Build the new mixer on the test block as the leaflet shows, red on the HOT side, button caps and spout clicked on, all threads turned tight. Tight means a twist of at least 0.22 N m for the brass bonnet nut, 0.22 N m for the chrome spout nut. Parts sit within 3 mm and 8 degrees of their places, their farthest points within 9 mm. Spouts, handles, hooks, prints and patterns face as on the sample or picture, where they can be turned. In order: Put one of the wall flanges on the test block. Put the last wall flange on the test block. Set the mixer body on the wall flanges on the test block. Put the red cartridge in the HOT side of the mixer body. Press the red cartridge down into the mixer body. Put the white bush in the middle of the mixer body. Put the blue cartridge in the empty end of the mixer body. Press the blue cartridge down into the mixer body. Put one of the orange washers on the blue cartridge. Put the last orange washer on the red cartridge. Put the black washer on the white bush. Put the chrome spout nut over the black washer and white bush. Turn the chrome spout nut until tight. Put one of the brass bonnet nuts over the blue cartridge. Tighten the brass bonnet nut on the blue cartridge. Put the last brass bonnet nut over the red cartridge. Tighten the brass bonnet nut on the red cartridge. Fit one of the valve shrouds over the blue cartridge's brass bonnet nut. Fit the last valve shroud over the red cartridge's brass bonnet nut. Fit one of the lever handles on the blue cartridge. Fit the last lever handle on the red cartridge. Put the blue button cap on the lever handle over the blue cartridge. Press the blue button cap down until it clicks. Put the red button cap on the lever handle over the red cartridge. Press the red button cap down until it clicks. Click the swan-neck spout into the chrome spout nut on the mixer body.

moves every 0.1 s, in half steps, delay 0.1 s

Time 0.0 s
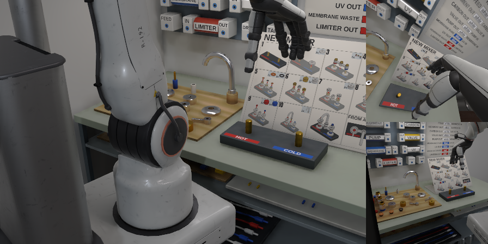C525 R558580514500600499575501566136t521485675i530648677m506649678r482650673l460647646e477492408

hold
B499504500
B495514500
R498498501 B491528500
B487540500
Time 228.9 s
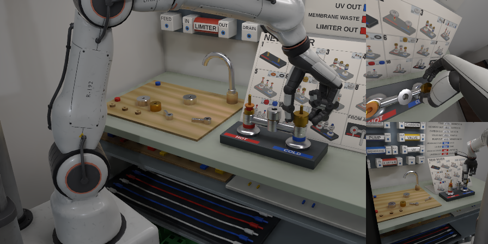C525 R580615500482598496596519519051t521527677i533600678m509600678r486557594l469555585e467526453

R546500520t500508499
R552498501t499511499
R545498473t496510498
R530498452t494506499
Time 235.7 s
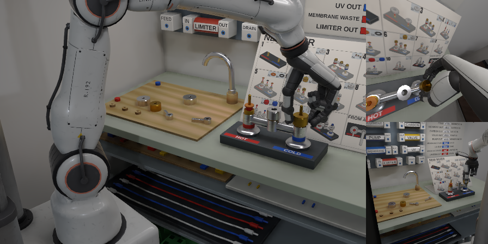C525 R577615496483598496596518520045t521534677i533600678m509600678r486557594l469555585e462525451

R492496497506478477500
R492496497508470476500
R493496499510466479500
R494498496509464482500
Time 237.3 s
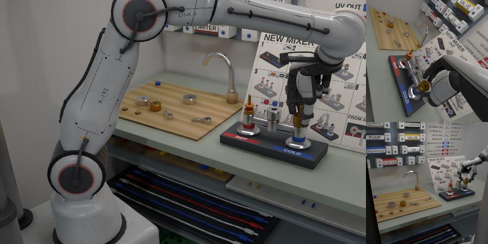C525 R576612496499600506484493599045t521534677i533600678m509600678r486557594l469555585e486534449

R497498499499480503500
R497498499499490503500
R498498501499494503500
hold
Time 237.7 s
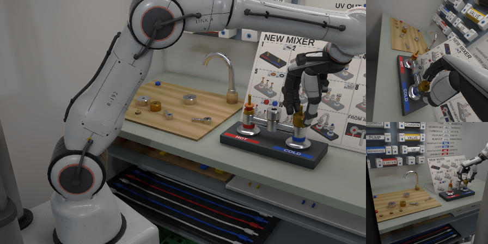C525 R576612496497600506474493596045t521534677i533600678m509600678r486557594l469555585e490536450

R497498499500500500500
hold
hold
hold
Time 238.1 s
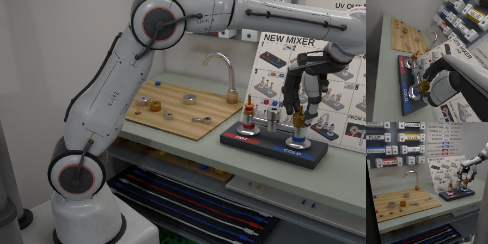C525 R576612496497600506474493596045t521534677i533600678m509600678r486557594l469555585e490536450

hold
R496498500
hold
hold
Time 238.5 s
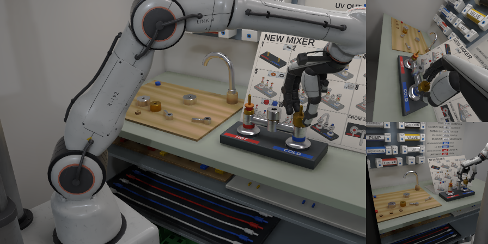C525 R576612497497600506474493596045t521534677i533600678m509600678r486557594l469555585e490536450

hold
Rt500505500i500495500m500495500
hold
Rt500499500i500495500m500495500
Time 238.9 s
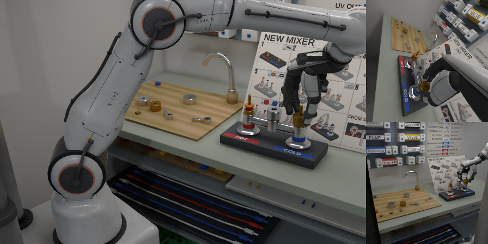C525 R576612496497600506474494596039t521535677i533596678m509596678r486557594l469555585e490536450

R498498501500502500500t500499500i500495500m500495500
R498498501500510500500i500495500m500495500
R497498499500524500500i500495500m500495500
R496498500502546499500i500495500m500495500
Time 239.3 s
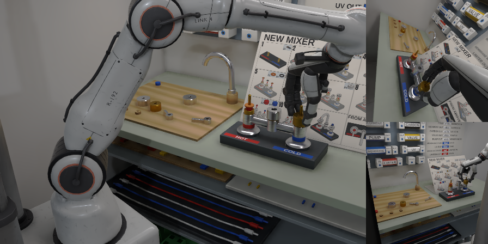C525 R576612497497600506483494598035t521534677i534590678m509590678r486557594l469555585e487535449

R496498500501566497500t500503500i500499500m500499500
R496498497499578498500t501512498i500497499m500496498r500500498l501501498
R496498497499582498500t502522495i499494498m499491496r500500496l501501496
R496498497501576497500t503526493i498490496m499487494r500500496
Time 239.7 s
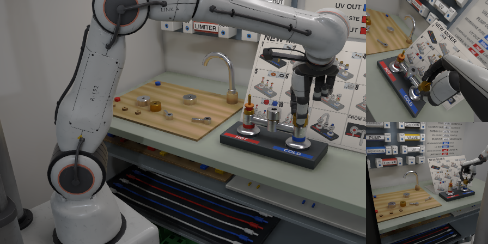C525 R576612497499600506536495593031t521537677i534589678m509590678r486557592l470556583e469527447

R496496500500570496500i498489496r500500496l501501496
R496496500500562496500t503525493i498488496m500485494r500500496l501501496
R496496500500554496500r500500496
R496496500499548498500r500501496l500501497
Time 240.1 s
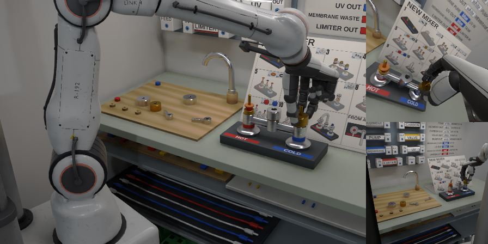C525 R576612497503600505575494566030t521538676i534588677m509590678r486557587l470557578e455524446

R496496500499542498500r499501496l500501497
R496496502499540498500
R496496502499538498500r499501496l500501497
R496496502499538498500
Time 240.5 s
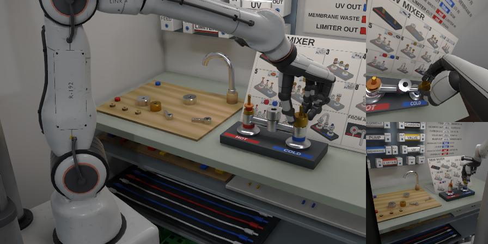C525 R576612497505600503592494540030t520538676i534588677m509590678r486558583l469558575e450523446

R496496500499532498500
R496496500499524498500r500502498l500501499
R498496501498516501500
R498496501498508501500
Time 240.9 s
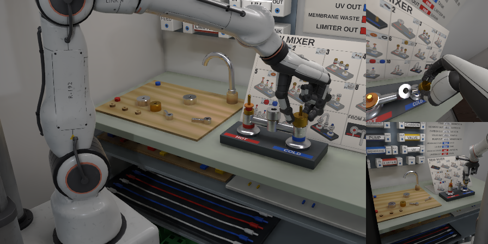C525 R576612496506600501598494521030t520538676i534588677m509590678r486560580l469560573e449523446

R496496500500504500500
R496496500
hold
hold
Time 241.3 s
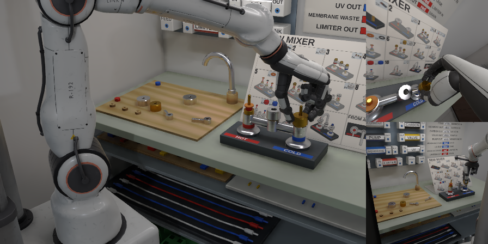C525 R576612496506600501598494520030t520538676i534588677m509590678r486560580l469560573e449523446

Rt503516496i499492498m499489496
Rt501504499i500498499m500497499
Rt500499500i500501500m500501500
R497496499500498500500t500498500i500501500m500501500
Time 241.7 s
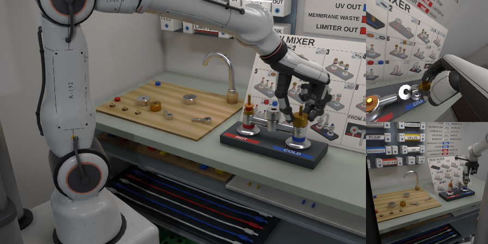C525 R576612497506600501598494520032t520537676i534590678m509592679r486560580l469560573e449523446

R497496499500490500500t500498500i499501500m500501500
R497498499500480500500t500497500i499501500m500501500
R497498499500472500500t500495500i499507500m500507499r500499502l500499502
R499498498500466500500t501497500i500509499m500507498r500496505l501497507
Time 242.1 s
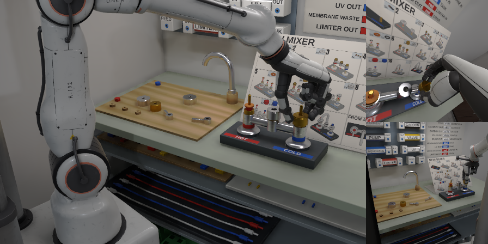C525 R576612497505600502594494533039t520534676i533593678m509596679r486560580l469560573e449523446

R499498498500462500500t501500501i500507500r500498508l500498505
R500498496502462499500t501501500i500502500m500501500r500499506l501498507
R501498497503460501500r500500504l501499505
R499498498503454501500m500498501r500500503l501498504
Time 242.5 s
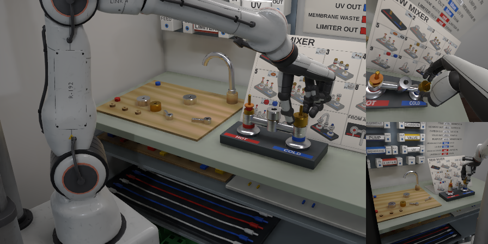C525 R576612497505600503580494559045t521534676i533599678m509600678r486557588l469556581e452523446

R499500498503450501500m500499500r500500503l501499503
R501500497501444502500r500500503
R501500497501438502500r500500503
R501500497501430502500r500500503
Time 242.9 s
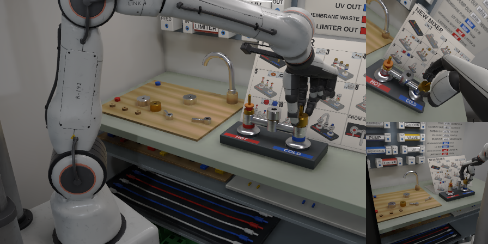C525 R576612497503600505548494587044t521534676i533599678m509599678r486557592l470555584e463525447

R501498497501422502500
R501500497501416502500
R501500497500414504500
R501500497500416504500
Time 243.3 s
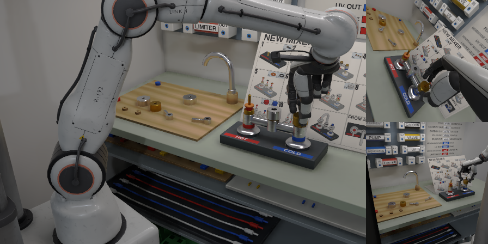C525 R576611497500600507489494599044t521534676i533599678m509599678r486557594l470555584e484533448

R501502497498422505500
R499502498498438505500
R498500501497460504500
R497500499497478504500
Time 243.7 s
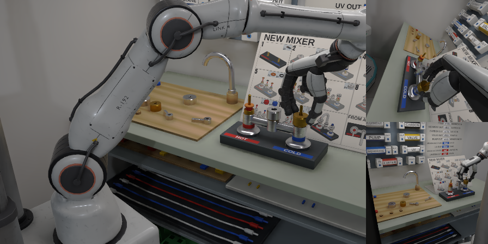C525 R576611496496600506445493583044t521534676i533599678m509599678r486557594l470555584e499543452

R497500499497488504500
hold
R497498499
R497498499500500500500
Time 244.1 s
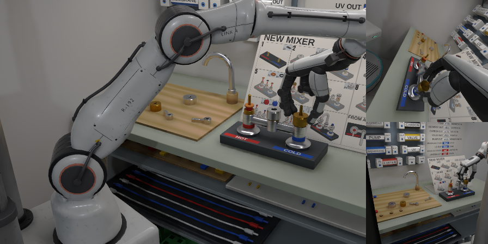C525 R576611496495600505441493580044t521534676i533599678m509599678r486557594l470555584e502545453

hold
hold
Rt500504500i500496500m500495500
hold
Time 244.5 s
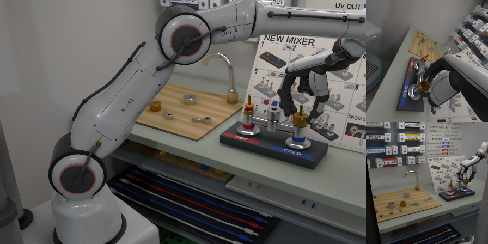C525 R576611496495600505441493580043t521534676i533598678m509598678r486557594l470555584e501545453

Ri500496500m500495500
R497498499500502500500t500498500i500496500m500495500
R497498499500510500500i500496500m500495500
R497498499500522500500i500496500m500495500
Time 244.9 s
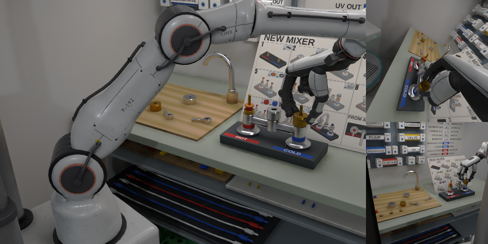C525 R576611496495600505443493582036t521535676i533593678m509592678r486557594l470555584e501545453

R496498497500540500500i500496500m499500500
R496500497500560500500t501506500i500498500m500497499
R496498497501574497500t502520496i499492498m499491496r500501497l500501498
R496498497500582496500t503532491i498486495m500484493r500500496l501500496
